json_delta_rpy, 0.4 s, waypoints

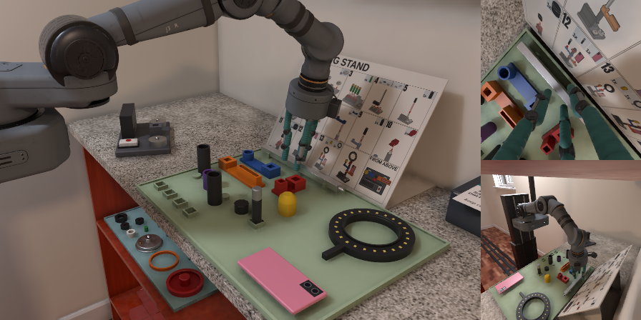R 670 -81 925, 0 21 -98, 100 0 0, 38. Camera -2 -810 1386, 52 74 -43, 82 -57 -1

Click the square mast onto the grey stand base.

{"arm": {"position": {"x": -0.6, "y": 3.0, "z": -16.0}, "rotation": {"roll": -0.3, "pitch": -0.4, "yaw": -0.5}}}
